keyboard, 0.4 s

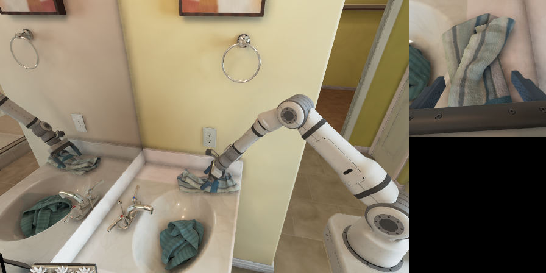R -1 769 866, -59 80 9, 15 0 99, 110. Camera 1694, 0 51 86, 100 0 0

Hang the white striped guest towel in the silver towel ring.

> a8 f20 s4
